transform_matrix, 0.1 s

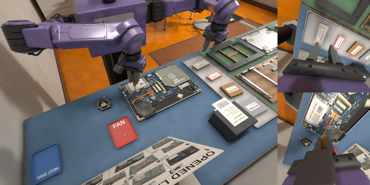R 425 0 939, 0 0 -100, 61 79 0, 16. L 350 429 922, 0 0 -100, 93 37 0, 34. Base. Camera 846 -97 1390, -60 16 -78, 31 95 -4
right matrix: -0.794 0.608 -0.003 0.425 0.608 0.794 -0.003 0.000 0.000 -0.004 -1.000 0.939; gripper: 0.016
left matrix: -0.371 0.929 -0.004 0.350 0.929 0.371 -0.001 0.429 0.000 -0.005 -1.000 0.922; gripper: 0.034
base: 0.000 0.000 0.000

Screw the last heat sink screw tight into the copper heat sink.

right matrix: -0.997 -0.084 0.000 0.426 -0.084 0.996 -0.005 0.001 0.000 -0.005 -1.000 0.939; gripper: 0.000
left matrix: -0.371 0.929 -0.005 0.350 0.929 0.371 -0.001 0.429 0.000 -0.005 -1.000 0.922
